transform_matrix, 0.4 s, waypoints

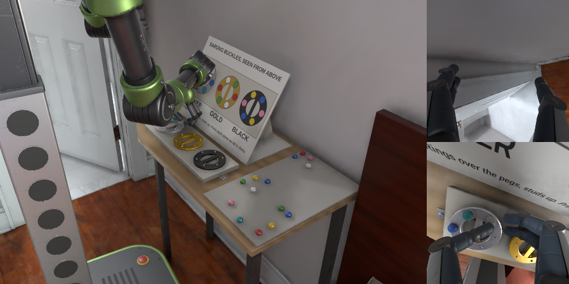R 365 159 33, 1 1 -100, 55 -84 -1, 13, tips 0 -14 126, 12 16 131, -12 16 131. L 450 762 260, 42 63 -66, -16 -66 -73, 126, tips 0 75 145, 12 -74 147, -12 -74 147. Base. Camera -102 -991 749, 38 75 -54, 89 -45 -1
right matrix: 0.837 0.548 0.005 0.365 0.548 -0.837 0.012 0.159 0.011 -0.007 -1.000 0.033; gripper: 0.013; thumb: 0.000 -0.014 0.126; index: 0.012 0.016 0.131; middle: -0.012 0.016 0.131
left matrix: 0.895 -0.161 0.416 0.450 -0.410 -0.664 0.626 0.762 0.175 -0.731 -0.660 0.260; gripper: 0.126; thumb: 0.000 0.075 0.145; index: 0.012 -0.074 0.147; middle: -0.012 -0.074 0.147
base: 0.000 0.000 0.000

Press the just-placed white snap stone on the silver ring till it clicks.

right matrix: 0.837 0.547 0.000 0.365 0.547 -0.837 -0.002 0.157 -0.001 0.002 -1.000 0.022; gripper: 0.019; thumb: 0.000 -0.020 0.133
left matrix: 0.895 -0.162 0.415 0.452 -0.410 -0.663 0.627 0.762 0.174 -0.731 -0.660 0.259
